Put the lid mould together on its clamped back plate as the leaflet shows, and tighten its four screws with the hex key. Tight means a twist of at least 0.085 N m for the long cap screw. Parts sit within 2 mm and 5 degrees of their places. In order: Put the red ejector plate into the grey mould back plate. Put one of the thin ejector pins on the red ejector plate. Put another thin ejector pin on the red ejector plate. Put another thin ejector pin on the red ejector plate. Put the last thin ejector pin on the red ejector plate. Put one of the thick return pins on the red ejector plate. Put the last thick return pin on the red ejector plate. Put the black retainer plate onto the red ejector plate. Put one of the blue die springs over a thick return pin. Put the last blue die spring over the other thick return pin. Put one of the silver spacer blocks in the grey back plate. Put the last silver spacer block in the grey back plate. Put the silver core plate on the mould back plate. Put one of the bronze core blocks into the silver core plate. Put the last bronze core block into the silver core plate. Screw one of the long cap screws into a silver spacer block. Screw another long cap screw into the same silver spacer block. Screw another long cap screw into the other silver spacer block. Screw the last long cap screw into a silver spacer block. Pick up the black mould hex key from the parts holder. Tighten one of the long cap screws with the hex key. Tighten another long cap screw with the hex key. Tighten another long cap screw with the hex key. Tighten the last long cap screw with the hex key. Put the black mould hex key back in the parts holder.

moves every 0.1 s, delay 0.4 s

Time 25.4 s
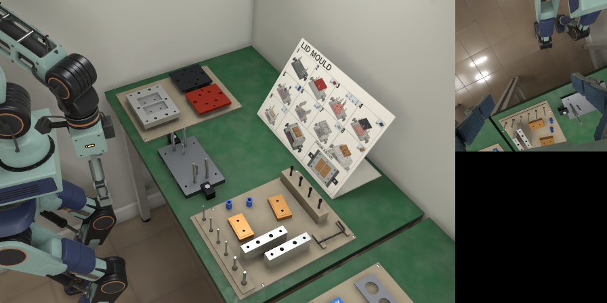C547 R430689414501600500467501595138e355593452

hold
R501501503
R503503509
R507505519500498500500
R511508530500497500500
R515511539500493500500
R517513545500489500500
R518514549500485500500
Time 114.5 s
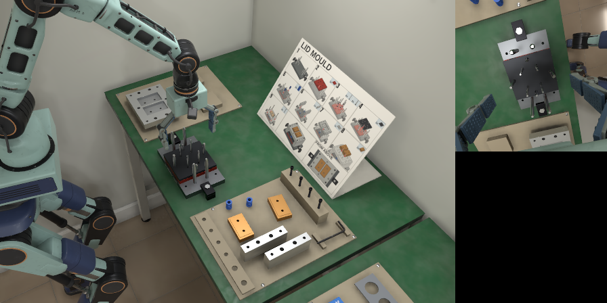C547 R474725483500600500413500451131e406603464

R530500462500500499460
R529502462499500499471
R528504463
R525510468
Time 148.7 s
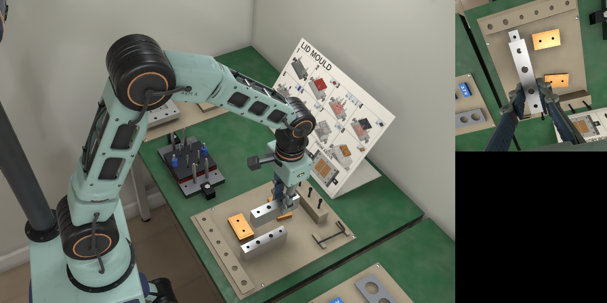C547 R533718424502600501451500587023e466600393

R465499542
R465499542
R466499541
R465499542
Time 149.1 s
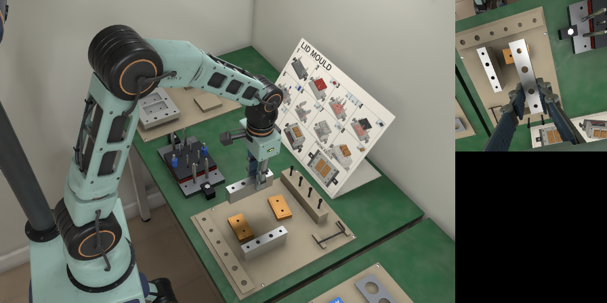C547 R517718443502600501451500587023e459599398

R466499542
R465499543
R464499543
R465499542
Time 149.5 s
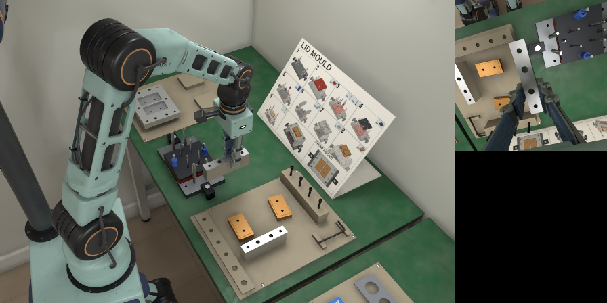C547 R502718461502600501451500587023e456599403

R467499541500499500500
R468500539
R470501536
R474502530
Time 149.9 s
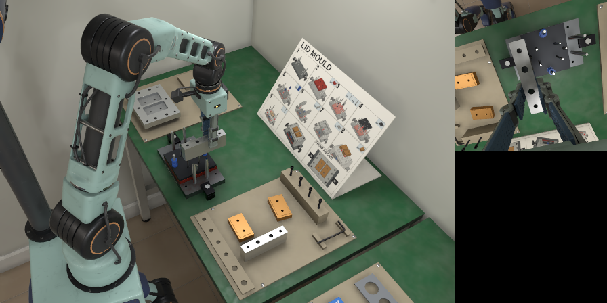C547 R486718480501600501451500587023e454601411

R481503523
R487504516
R493505508
R497503504
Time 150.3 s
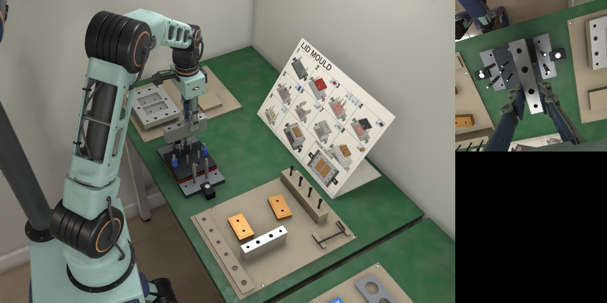C547 R472719496501600500450500587023e452605421

hold
R500499500
hold
hold
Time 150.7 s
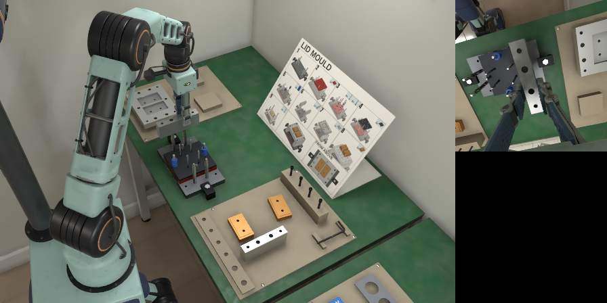C547 R467721502501600501450500587023e451608427

hold
R500499500500501500500
R499500501
R499501501
R499502501
R500504500
R500504500
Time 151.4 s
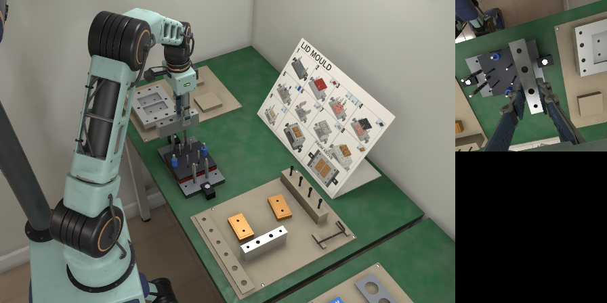C547 R467721503501600501450500587023e451608427

R500504499
R500504499
R500504500
R500504500
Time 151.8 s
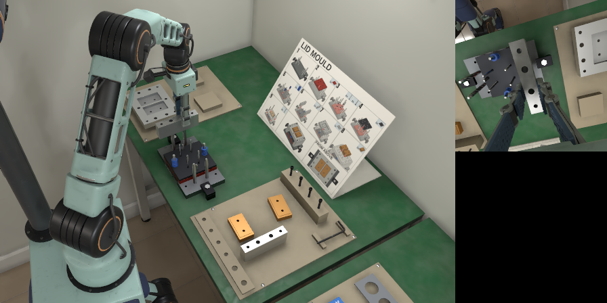C547 R467723503501600501451500587023e451609428

R500504500
R500504499
R500504499
R500504500
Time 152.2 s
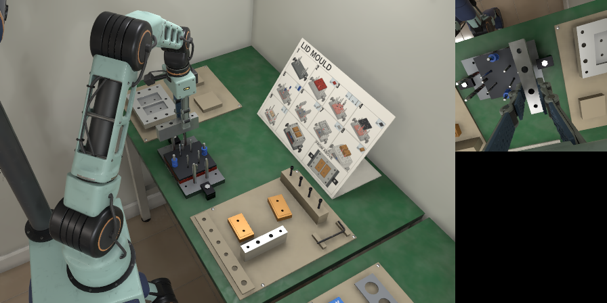C547 R467725503501600501451500587023e451610429

R500504500
R500504500
R499504499
R499504499
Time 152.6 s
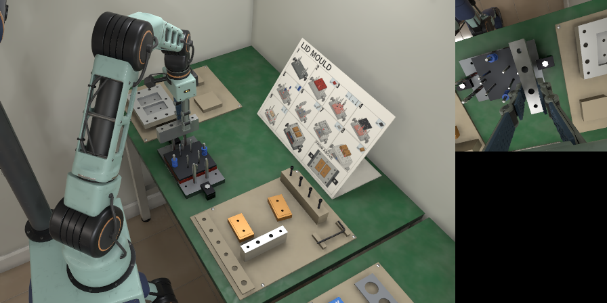C547 R467727503501600501451499587023e452610429

R500504500
R500504500
R500504500
R500504500
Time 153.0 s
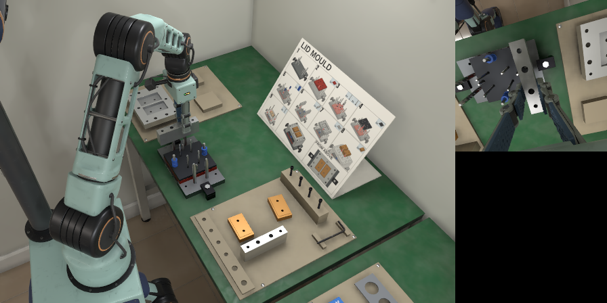C547 R467730503501600501451500587023e452611431

R500504500
R500504500
R500504499
R500504499
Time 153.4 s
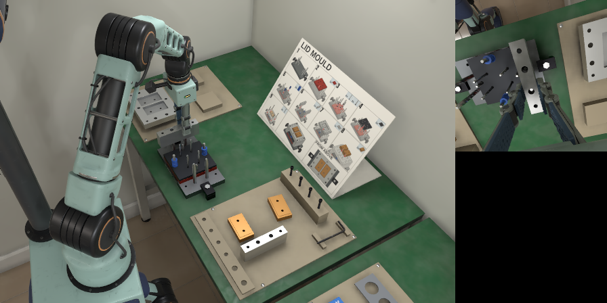C547 R467732503501600501451500587023e452612432

R500504500
R500504500
R500504500
R499504500
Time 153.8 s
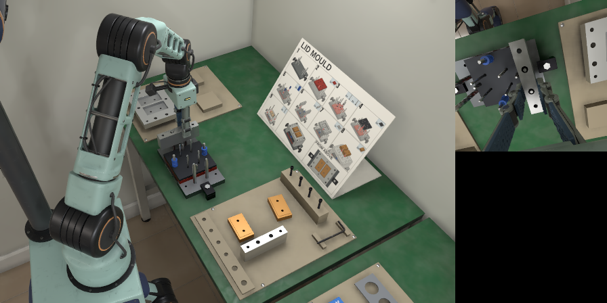C547 R467734503501600501451500587023e453613433

R499504499
R500504499
R500504500
R500504500
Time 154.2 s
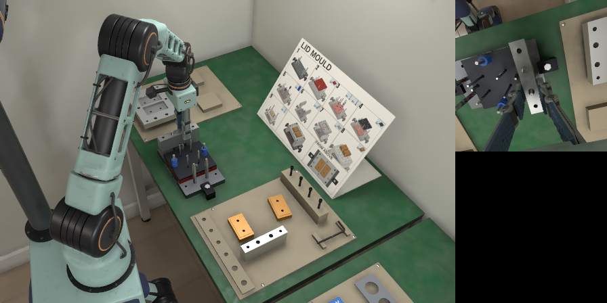C547 R467737503501600501451500587023e453614434

R499504500
R499504499
R500504499
R500504499
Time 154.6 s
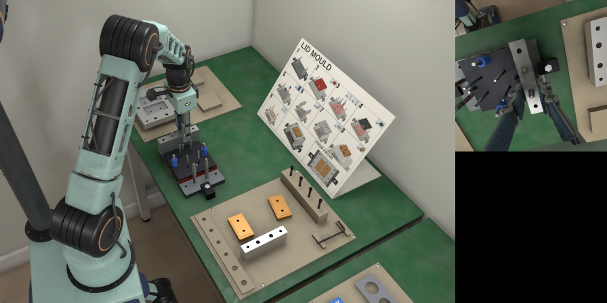C547 R467739503501600501451500587023e453615435

R499504500
R499504500
R499504500
R499504499
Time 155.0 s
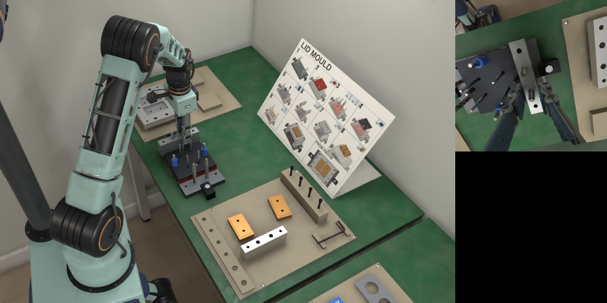C547 R467741503501600501451499587023e454616436

R500504499
R500505499
hold
R500499500
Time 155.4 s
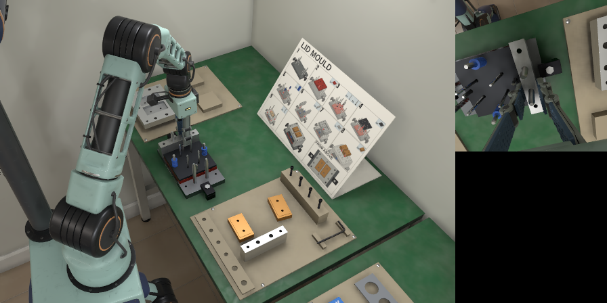C547 R467743503501600501451500587024e454617437

hold
hold
hold
hold
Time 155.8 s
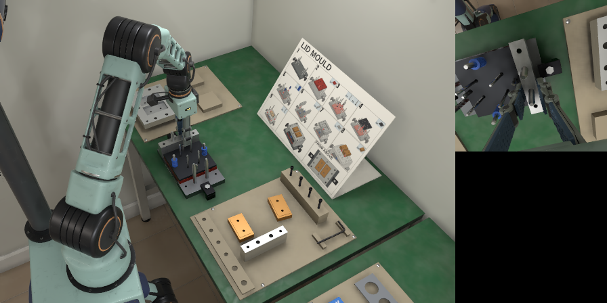C547 R467743503501600501451499587023e454617437

hold
R500500499500500500510
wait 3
R500497500
R500492500
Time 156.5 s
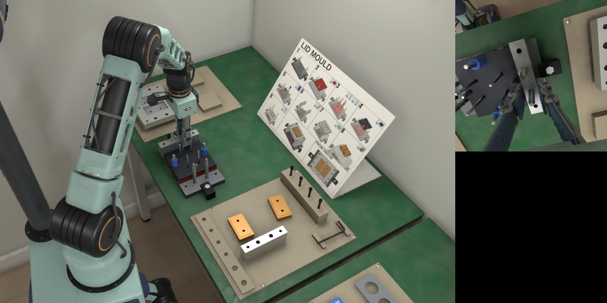C547 R467743503501600501451499587024e454617437

R500482501
R500472501
R500468499
R501470499
